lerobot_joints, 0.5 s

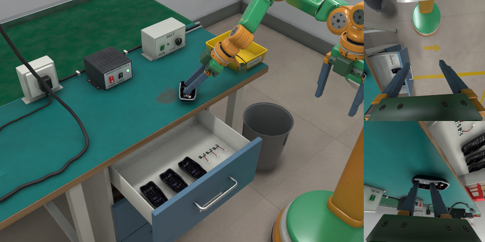R joints 17 99 -43 111 46 -51 86, 361 -468 193, 45 -43 -78, 70 71 1, 30. L joints 112 -5 -76 85 -68 103 -86, 274 -52 352, 0 0 -100, 0 100 0, 80. Torso joints 675. Camera 1041 244 961, -50 -54 -68, -75 66 2
{"right_j1.pos": 17.4, "right_j2.pos": 99.5, "right_j3.pos": -42.8, "right_j4.pos": 111.3, "right_j5.pos": 45.9, "right_j6.pos": -51.1, "right_j7.pos": 85.8, "right_grip.pos": 38, "left_j1.pos": 112.5, "left_j2.pos": -4.5, "left_j3.pos": -75.9, "left_j4.pos": 84.5, "left_j5.pos": -68.2, "left_j6.pos": 103.4, "left_j7.pos": -85.6, "left_grip.pos": 100, "t1.pos": 674.6}

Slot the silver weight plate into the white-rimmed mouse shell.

{"right_j1.pos": 20.9, "right_j2.pos": 94.9, "right_j3.pos": -30.3, "right_j4.pos": 112.3, "right_j5.pos": 52.2, "right_j6.pos": -71.2, "right_j7.pos": 84.5, "right_grip.pos": 41, "left_j1.pos": 112.5, "left_j2.pos": -4.2, "left_j3.pos": -75.8, "left_j4.pos": 85.0, "left_j5.pos": -68.1, "left_j6.pos": 103.4, "left_j7.pos": -85.4, "left_grip.pos": 100, "t1.pos": 674.5}
